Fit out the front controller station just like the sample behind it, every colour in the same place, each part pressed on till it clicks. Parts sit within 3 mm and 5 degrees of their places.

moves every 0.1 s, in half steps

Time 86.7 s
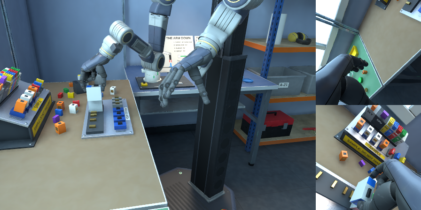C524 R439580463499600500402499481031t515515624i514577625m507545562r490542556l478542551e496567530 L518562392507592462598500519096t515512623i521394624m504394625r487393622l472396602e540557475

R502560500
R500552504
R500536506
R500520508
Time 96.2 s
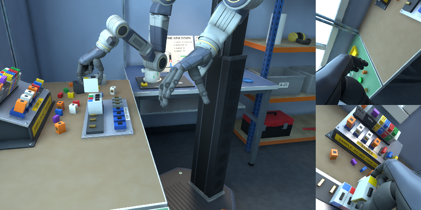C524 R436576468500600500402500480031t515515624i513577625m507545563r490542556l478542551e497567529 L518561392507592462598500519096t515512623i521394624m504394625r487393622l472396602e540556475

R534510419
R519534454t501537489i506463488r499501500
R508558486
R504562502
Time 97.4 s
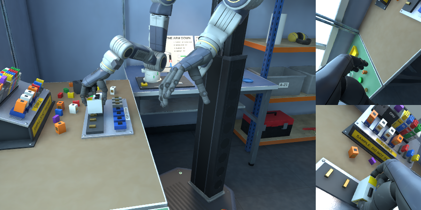C524 R440593458500600500402500480031t513515624i514577625m507545563r490543556l478542551e498568530 L518561392507592462598500519096t515512623i521394624m504394625r487393622l472396602e540557475

R500510502
R500514504
R502518502
R502522502
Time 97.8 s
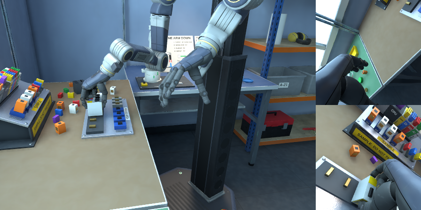C524 R440595458500600499402500480031t513515624i514577625m507545563r490543556l478542551e500568531 L518561392507592462598500519096t515512623i521394624m504394625r487393622l472396602e540557475

R502528502
R500534502500500498500
R500536502t505538489
R502532502
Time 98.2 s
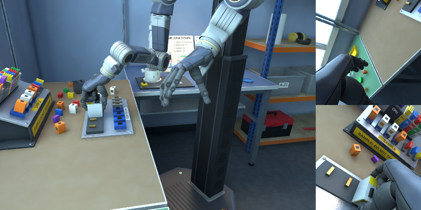C524 R440598458500600498402499480032t512514624i514576625m507545563r490543556l478542551e501568532 L519561393507592462598500519096t515512623i521394624m504394625r487393622l472396602e540556475

hold
hold
R502518502
R502506500t504530494i504472493
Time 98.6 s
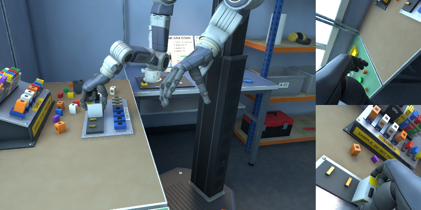C524 R440597458500600498402500480032t513514624i514576625m507545563r490543556l478542551e501568531 L519562393507592462598500519096t515512623i521394624m504394625r487393622l472396602e540557475

R502502500t501510499i501490499
R502502500t500499500i500501500
Rt500498500i500502500
Rt500498500i500503500
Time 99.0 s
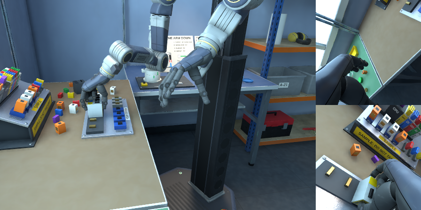C524 R440597458501600499402500480036t512511624i513578625m507545563r490543556l478542551e500568531 L518561392507592462598500519096t515512623i521394624m504394625r487393622l472396602e540557475

R502500502t500497500i500504500
Rt502493500i501510500m500499505r500498503l500498504
Rt502495500i501507500m500498507r501497504l500499503
R502492500t502498500m500498507r500498506l501498506
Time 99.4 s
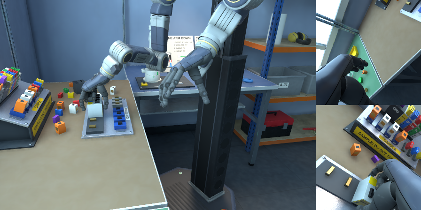C524 R440597458501600499402501480045t514505624i514587625m507544568r490540559l478540554e500568531 L518561392507592462598500519096t515512623i521394624m504394625r487393622l472396602e540557475

R502466500m500500506l501500503
R500440504m500500505l500500503
R494432518500498500500r500500502l500500502
R485436536500494500500r500500502
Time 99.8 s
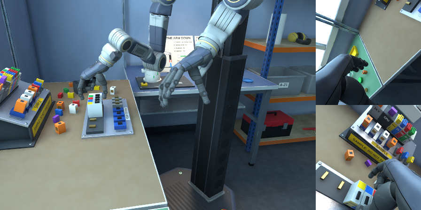C524 R439585460500600499402500479044t515506624i514587625m507543574r490540563l478540558e497568530 L518561392507592462598500519096t515512623i521394624m504394625r487393622l472396602e540557475

R471460565500490500500r500500502
R460488589502488500500r500500502l501500501
R456498597502488500500
R454500597500486502500
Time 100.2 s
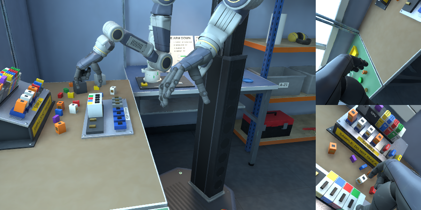C524 R431582477501600499404501472044t515506624i514587625m507543574r490540566l479540559e504568533 L518561393507592462598500519096t515512623i521394624m504394625r487393622l472396602e540557475

R454500597500486502500
R456498597502486500500
R456498595502486500500
R456500595500486502500
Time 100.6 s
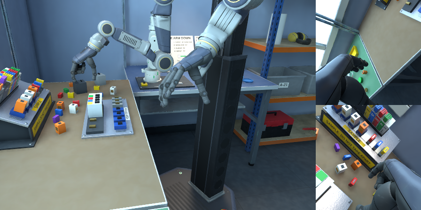C524 R420582498501600500408500461044t515506624i514587625m507543574r490540566l479540559e507568532 L518561392507592462598500519096t515512623i521394624m504394625r487393622l472396602e540557475

R456500597500486502500
R456500597502486500500
R456500597502486500500
R458504595500486502500
